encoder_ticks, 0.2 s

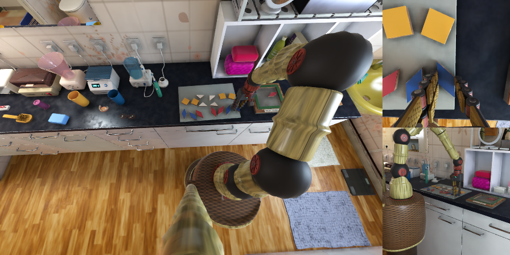R joints 10 7 38 100 0 35 -23, 514 -85 34, 0 0 -100, 21 -98 0, 31. Torso joints 247. Camera 33 196 812, 36 3 -93, 9 -100 0
2164,2130,2480,3183,2051,2446,1789,31,247

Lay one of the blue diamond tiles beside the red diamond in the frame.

2169,2121,2470,3183,2050,2465,1778,27,247
